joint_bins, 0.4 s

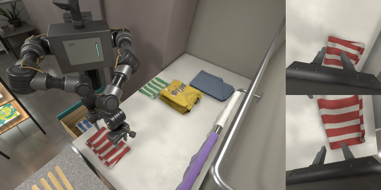R joints 98 3 -106 94 -66 -6 -30, 536 12 881, 22 13 -97, 52 -86 0, 49. L joints 100 -6 -129 50 -64 27 0, 674 93 880, 9 5 -99, 51 -86 0, 49. Torso joints 688. Base. Camera 1065 51 1649, -65 25 -72, 32 95 4

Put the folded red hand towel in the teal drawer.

121 127 124 122 134 124 117 113 121 130 128 127 130 123 132 114 128 128 128 128
